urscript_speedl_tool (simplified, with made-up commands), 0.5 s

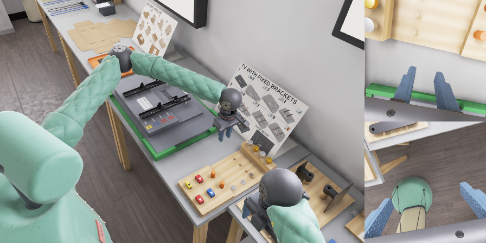R 211 730 333, 0 100 0, 54 0 -84, 110. L 183 888 827, 0 100 0, -84 0 -54, 31. Camera 1019, 0 69 72, 100 0 0

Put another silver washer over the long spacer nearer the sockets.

right: speedl(in_tool([0.000, 0.001, 0.000, 0.00, 0.00, 0.00]), a=5)
right: rq_move(0)
left: speedl(in_tool([0.236, 0.018, 0.009, 0.00, 0.00, 0.00]), a=5)
left: rq_move(183)
